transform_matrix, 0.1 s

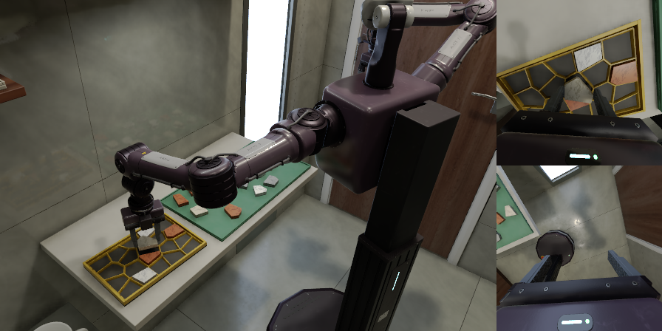R 355 -364 313, 0 0 -100, 0 -100 0, 110. L 290 599 48, 0 0 -100, -16 -99 0, 56. Base. Camera -572 862 908, 67 -48 -56, -56 -82 3
right matrix: 1.000 0.000 -0.002 0.355 0.000 -1.000 0.000 -0.364 -0.002 0.000 -1.000 0.313; gripper: 0.110
left matrix: 0.987 -0.162 -0.003 0.290 -0.162 -0.987 -0.001 0.599 -0.003 0.002 -1.000 0.048; gripper: 0.056
base: 0.000 0.000 0.000

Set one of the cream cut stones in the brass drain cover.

right matrix: 1.000 0.000 -0.001 0.355 0.000 -1.000 0.001 -0.365 -0.001 -0.001 -1.000 0.313
left matrix: 0.987 -0.162 -0.003 0.290 -0.162 -0.987 -0.002 0.598 -0.003 0.002 -1.000 0.048; gripper: 0.047
